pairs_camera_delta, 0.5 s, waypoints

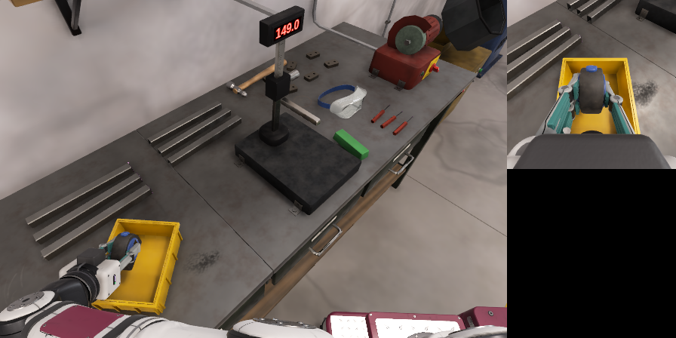R -281 176 631, 5 -14 99, 100 6 -5, 31. Camera 662, -1 -63 -77

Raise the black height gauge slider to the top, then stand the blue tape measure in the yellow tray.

position x=+9 y=+37 z=+52 rotation rx=-0.3 ry=-0.2 rz=+0.1 grip=-10
